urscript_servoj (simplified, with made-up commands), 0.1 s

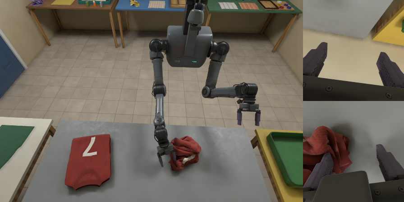R joints 47 -8 8 45 -11 -57 -17, 783 -129 822, 56 26 -79, 42 -91 0, 84. L joints 34 -11 27 115 -23 -96 -5, 614 340 1068, 76 0 -64, 0 100 0, 94. Torso joints 370. Base. Camera 1201 -211 1937, -64 -4 -76, -6 100 0
right: servoj([0.8165, -0.1377, 0.1341, 0.7896, -0.1853, -0.9913, -0.3023])
right: rq_move(27)
left: servoj([0.5876, -0.1931, 0.4666, 2.0118, -0.4097, -1.6793, -0.0925])
left: rq_move(0)
set_torso([0.370])
set_base([0.000, 0.000, 0.0000])

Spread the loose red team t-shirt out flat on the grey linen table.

right: servoj([0.8283, -0.1360, 0.1388, 0.7549, -0.1844, -0.9758, -0.3042])
set_base([0.000, 0.000, -0.0002])
